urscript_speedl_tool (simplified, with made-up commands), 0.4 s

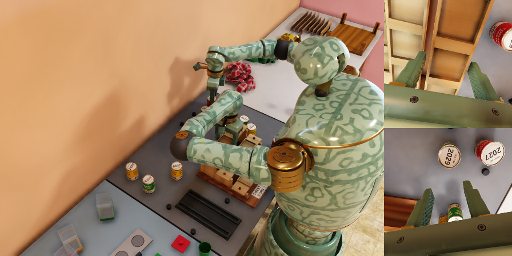R 110 991 1222, 0 100 0, 22 0 98, 47. L 153 1024 986, 0 100 0, -81 0 58, 67. Base. Camera 1142, 1 70 72, 100 -2 0

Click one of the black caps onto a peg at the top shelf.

right: speedl(in_tool([0.008, -0.004, 0.007, 0.00, 0.02, 0.05]), a=5)
right: rq_move(147)
left: speedl(in_tool([0.001, 0.002, -0.018, 0.00, 0.00, 0.01]), a=5)
left: rq_move(100)
set_base([0.000, 0.000, 0.000])
